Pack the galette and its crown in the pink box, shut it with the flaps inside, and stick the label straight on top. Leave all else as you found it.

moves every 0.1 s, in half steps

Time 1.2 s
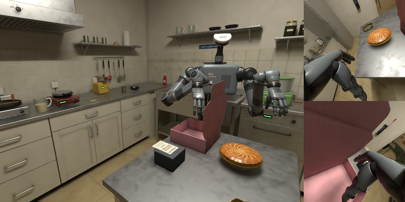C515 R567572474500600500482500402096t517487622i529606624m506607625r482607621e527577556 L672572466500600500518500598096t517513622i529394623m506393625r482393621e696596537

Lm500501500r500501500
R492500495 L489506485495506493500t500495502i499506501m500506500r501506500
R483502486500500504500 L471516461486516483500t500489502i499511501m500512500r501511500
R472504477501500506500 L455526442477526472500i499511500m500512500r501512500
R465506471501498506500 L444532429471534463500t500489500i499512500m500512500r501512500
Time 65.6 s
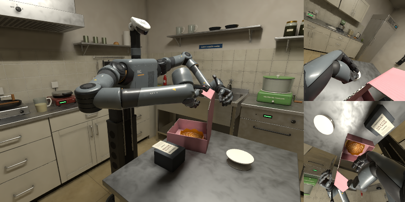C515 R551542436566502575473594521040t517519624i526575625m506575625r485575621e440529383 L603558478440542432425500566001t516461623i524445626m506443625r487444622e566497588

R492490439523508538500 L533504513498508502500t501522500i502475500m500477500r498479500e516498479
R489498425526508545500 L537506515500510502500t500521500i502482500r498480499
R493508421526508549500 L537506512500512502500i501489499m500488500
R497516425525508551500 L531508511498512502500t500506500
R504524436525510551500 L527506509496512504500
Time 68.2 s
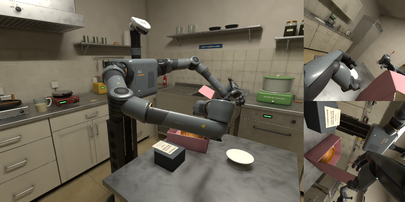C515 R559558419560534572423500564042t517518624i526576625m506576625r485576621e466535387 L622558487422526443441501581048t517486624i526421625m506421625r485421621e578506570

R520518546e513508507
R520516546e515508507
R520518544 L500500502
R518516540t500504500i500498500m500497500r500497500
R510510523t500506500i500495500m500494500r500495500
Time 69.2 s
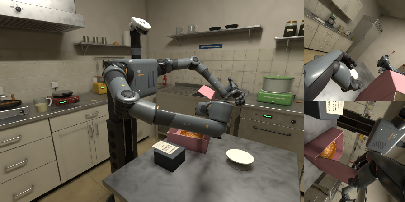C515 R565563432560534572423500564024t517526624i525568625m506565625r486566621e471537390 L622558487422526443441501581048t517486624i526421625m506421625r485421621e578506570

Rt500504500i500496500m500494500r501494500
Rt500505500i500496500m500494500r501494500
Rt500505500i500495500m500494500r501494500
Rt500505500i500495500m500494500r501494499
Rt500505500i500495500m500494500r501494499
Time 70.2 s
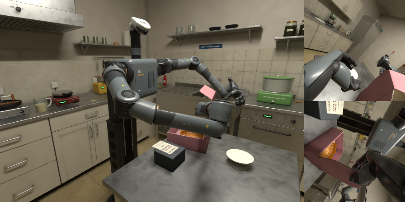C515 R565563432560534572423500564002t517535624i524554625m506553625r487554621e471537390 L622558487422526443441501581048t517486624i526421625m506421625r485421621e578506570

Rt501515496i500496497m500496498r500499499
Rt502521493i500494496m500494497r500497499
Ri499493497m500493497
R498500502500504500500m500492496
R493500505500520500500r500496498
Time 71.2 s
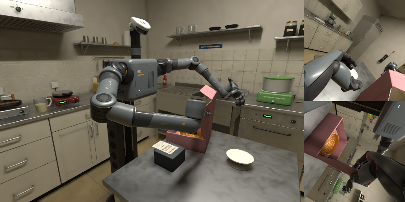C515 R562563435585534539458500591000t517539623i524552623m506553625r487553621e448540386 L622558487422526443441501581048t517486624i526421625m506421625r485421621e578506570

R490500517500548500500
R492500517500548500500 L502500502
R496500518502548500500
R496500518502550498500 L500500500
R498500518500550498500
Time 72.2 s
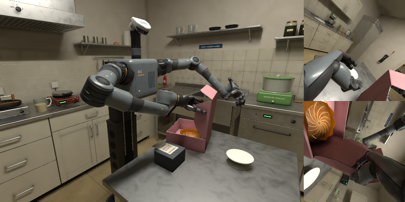C515 R561563441583535455548499588000t516539623i524552623m506553625r487554621e449523382 L622558487422526443441501581048t517486624i526421625m506421625r485421621e578506570

R501498510498528500500
R500498504500512498500t504518494i500495498
hold
hold
hold
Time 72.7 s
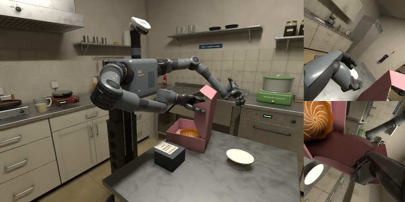C515 R561563442576534445559500581000t517539624i524552623m506553625r487554621e455526383 L622558487422526443441501581048t517486624i526421625m506421625r485421621e578506570

hold
L487500511502496502500
L474500524502490504500
R500498502 L469498529502488504500
L467498529504488504500
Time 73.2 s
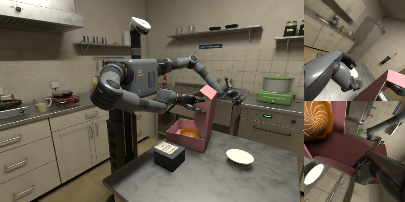C515 R561563442576534445559500581000t517539624i524552623m506553625r487554621e455526383 L618558491425525438436498577048t517486624i526421625m506421625r485421621e574503578

L469500527504488502500
L470500525502490502500
R500498500500500500500 L470500519
L473498510
L473498506500500500500
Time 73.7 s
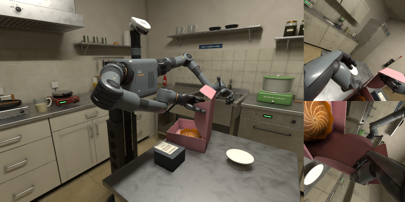C515 R561563442576534445558501581000t517539624i524552623m506553625r487554621e455526383 L610558497429525434431496572047t517485624i526421625m506421625r485421621e567499587

L473498506
L473498508
L471498505
L474498498
L479498492t500501500
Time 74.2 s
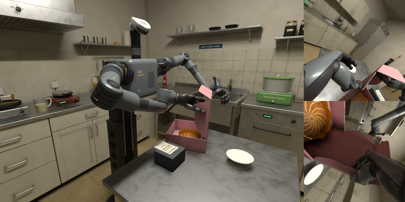C515 R561563442576534445558501581000t517539624i524552623m506553625r487554621e455526383 L603558498429525434431496572047t517485624i526421625m506421625r485421621e563498591

L481498488
L479498486
L479500486
L479498488
L481498486
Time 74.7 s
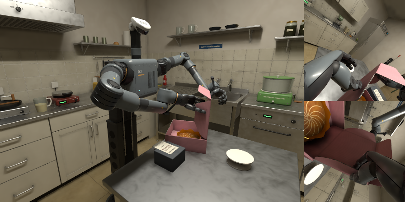C515 R561563442576534445558501581000t517539624i524552623m506553625r487554621e455526383 L598558494429525434431496572047t517485624i526421625m506421625r485421621e561497593

L486500483
L488500479
L488500481500498500500t500498500i500502500m500503500r500503500
L487500485500492500500t500494499i500504499m500502499
Rt503518493i500496498m500491495 L489500491502484500500t501487498i499508498m500504499r500505500
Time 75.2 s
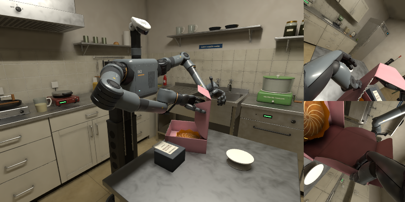C515 R562563442576534445558501581000t517539624i524552623m506553625r487553621e455526383 L594558489431524432429495570043t517482623i526423625m506423624r485423621e561497593

L491498493500480500500t502480496i499512498m500506499
L491498493500478498500t501481496i499511498m500507499r500505500
L493498491502478498500t501485496i499510498m500507499
L493498491502480500500t499509504i500498502m500502501r500504500
L497500492500484500500t499512504i501494502m500498501r500504500
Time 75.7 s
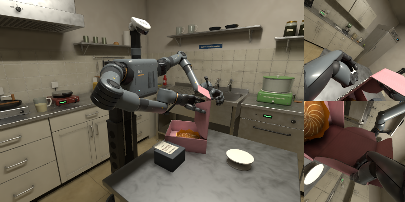C515 R561563442576534445558501581000t517539624i524552623m506553625r487554621e455526383 L593557486446525420417495555011t518462620i525437623m506431623r485429621e556495597

L503500494500488500500t499504502i500499501m500500501r501506500
L505500494500490500500t499502501i500502501m500504501
L504500496500492500500
L502500498500494500500t500499500i500501500m500501500
Lt500501500m500502499
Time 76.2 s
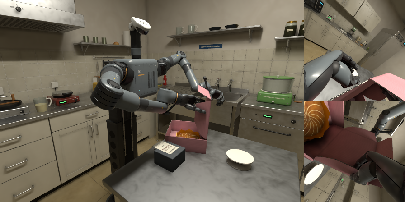C515 R561563442576534445558501581000t517539624i524552623m506553625r487554621e455526383 L594558485453525415412495547019t517471623i525435625m506434625r486435621e555495597

hold
Lt500499500i500503500m500503500r500503500
Lt500496500i500504500m500504500r500505500
Li500504500m500504500r500506500
Lt500497500i500504500m500505500r501506500
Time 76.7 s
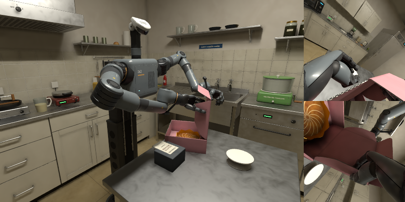C515 R561563442576534445558501581000t517539624i524552623m506553625r487553621e455526383 L594558485453525415412495547012t517468623i525439624m506438624r486440621e555495597

Lt500497500i500504500m500504500r501506500
Lt500497500i500505500m500505500r501506500
Lt500497500i500505500m500505500r500505500
Lt500496500i500505500m500505500
Li500504500m500505500
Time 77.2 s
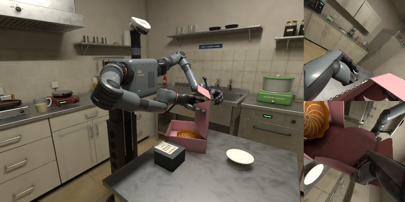C515 R561563442576534445558501581000t517539624i524552623m506553625r487553621e455526383 L594558485453525415412495547001t517463623i524446625m506446625r487448621e555495597

Lt500496500
Lt500496500
Lt500499500i500502500
Lt501493498i500505498m500502499
Lt502485494i499510496m500505498
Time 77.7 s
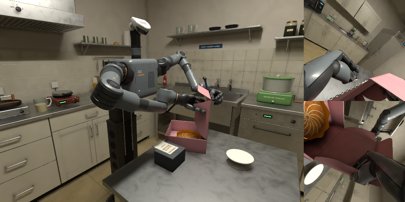C515 R561563442576534445558501581000t517539624i524552623m506553625r487553621e455526383 L594558485453525415412495547000t517460623i524449625m506449624r487448621e555495597

Lt502483493i499511495m500505497
L502500502500500498500t502488496i499507497m500503499
L515506513496498496500t501497498i500500499m500495500r499494500
L531512529491496491500t500513500i501487501m500486501r499486501
L542518544485494489500t500524501i502478500m500474502r498482500
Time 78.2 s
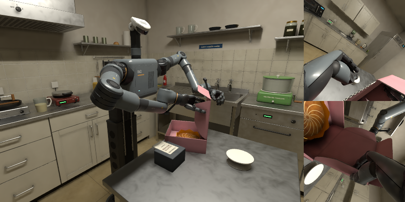C515 R561563442576534445558501581000t517539624i524552623m506553625r487554621e455526383 L599559489456523413411502545006t517464622i525442625m506441625r486439622e556495597

L545520558483492490500t500523501i502483500m500482500r498482499
L540518566483492492500i501487500m500488500
L533516571482490494500t500505500m500496499
L523516574480488496500
L513514576478488500500
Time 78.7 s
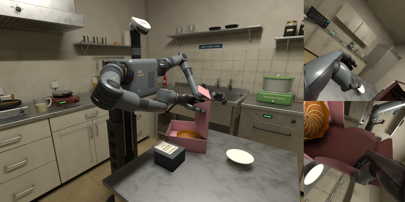C515 R561563442576534445558501581000t517539624i524552623m506553625r487553621e455526383 L609564508466510406407514535042t516483623i526424625m506424624r485424621e558498596

L490512567475484508500
L463512553474480516500
Ri500496499m500490495r500495498 L437506530478480522500
L425500511482482522500
L434498500486486519500
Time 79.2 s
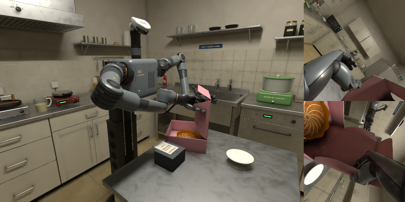C515 R561563442576534445558501581000t517539624i524553624m506553625r487553621e455526383 L596565518484487402401504516042t516483623i526424625m506424624r485424621e554498599

L456498496491492511500
L478500496495496506500
L494500499
hold
hold
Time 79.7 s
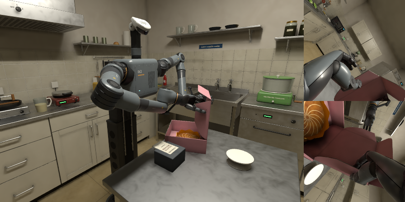C515 R562563442576534445558501581000t517539624i524552624m506553625r487553621e455526383 L592565518487483402401500513042t516483623i526424625m506424624r485424621e553498600

L498500500
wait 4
L500500500
hold
hold
L494496481
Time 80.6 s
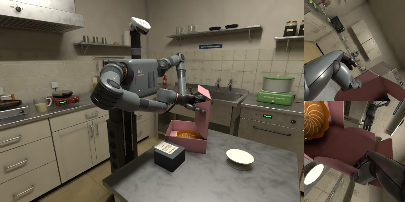C515 R561563442576534445558501581000t517539624i524552624m506553625r487553621e455526383 L592565518487483402401500513042t516483623i526424625m506424624r485424621e553498600

L487494463500502502500
L484492454
L486492455
L486492455
L486494458
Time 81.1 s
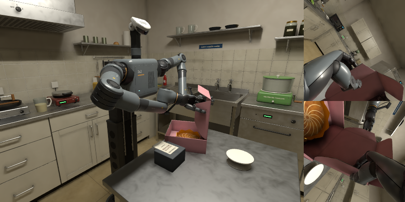C515 R561563442576534445559501581000t517539624i524552624m506553625r487553621e455526383 L588563506487483402401499514042t516483623i526424625m506424624r485424621e556500598

L492496475
L499498494
hold
Lt500497500i500504499m500503500r500502500
L498500500t500494500i499507499m500505500r500504500
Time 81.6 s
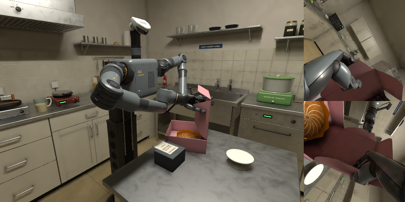C515 R561563442576534445558501581000t517539624i524552624m506553625r487553621e455526383 L587563503487483402401500514040t516482623i526425625m506425624r485424621e557500597

Lr500504500
Lt500496500i500504500m500505500r500504500
Lt500496500i500504500m500505500r500504500
Lm500505500r500504500
Lt500496500i500504500m500505500r500504500
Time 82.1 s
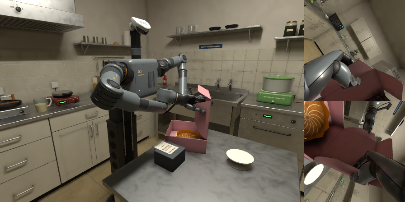C515 R561563442576534445558501581000t517539624i524552624m506553625r487553621e455526383 L587563503487483402401499514025t516475623i525433624m506433624r485431621e557500597

Lt500496500i500504500m500505500r500504500
Lt500496500i500504500m500505500r500504500
Lt500496500i500504500m500505500r500504500
Lt500496500i500504500m500505500r500504500
Lt500496500i500504500m500505500r500504500
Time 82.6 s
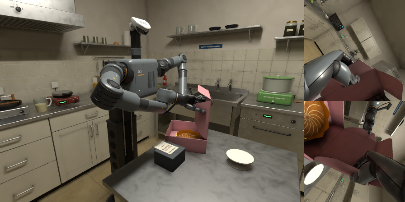C515 R561563442576534445558501581000t517539624i524552624m506553625r487553621e455526383 L587563503487483402401499514012t517469624i525440624m506441625r486437621e557500597

Lt500496500i500504500m500505500r500504500
Lt500496500i500504500m500505500r500504500
Lt500496500i500504500m500500499r500504500
Lt500495500i500505500m500499499r500504500
L500498500t500495500i500505500m500498500r500504500
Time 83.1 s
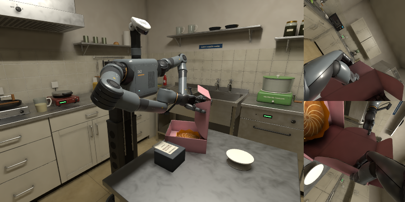C515 R561563442576534445558501581000t517539624i524552624m506553625r487553621e455526383 L587563503487483402401500514002t517463624i524445625m506444624r487444621e557500597

R498498498500504498500 L507498495500494500500t500495500i500500499r500504500
R498498498500508498500 L515500489500488500500t501497499i500503499m500501500r501506500
R500500500502510500500 L517500486500484500500t502490496i499507498m500503499
R502500500502510500500 L517500486500484500500t502483493i499511496m500505498r500503499
R500498500500510498500 L517498488500484500500t502482492i499511495m500504498r500504498
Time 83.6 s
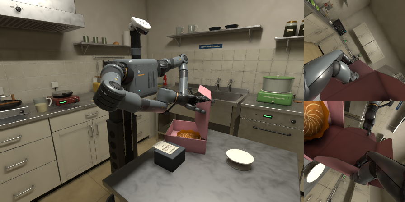C515 R561563441572535440564500577000t517539624i524553624m506553625r487553621e457528384 L591563500497483402400499503000t517461623i524447625m506446624r487447622e560502595

R500498500500510498500 L517498488500484500500t502481493m500504499
R500498500500510500500t503517494i500497499m500489494r500494497 L517498488500484500500t503482493i499512496m500503499
R500498500500510500500 L517500488500484500500
R500498500500510498500 L515500485500480500500
R500498502500510498500e516506505 L513500485502478500500e523508474
